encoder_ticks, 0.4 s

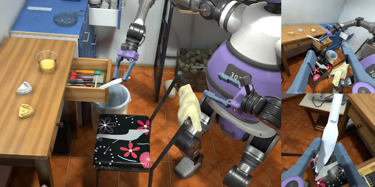R joints -2 85 -16 121 -117 29 34, 482 -372 245, 68 31 -66, 21 -95 -22, 31. L joints 46 19 -16 101 -76 83 -8, 478 64 480, -8 -98 -19, -87 -2 49, 60. Torso joints 206. Camera 1267 426 1155, -57 -49 -67, -70 71 8
2025,3020,1861,3419,721,2377,2439,31,2574,2266,1869,3196,1179,2991,1955,60,206

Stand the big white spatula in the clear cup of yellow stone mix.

2108,2912,1831,3439,784,2329,2253,21,2682,2273,1786,3161,1101,3001,2137,46,206
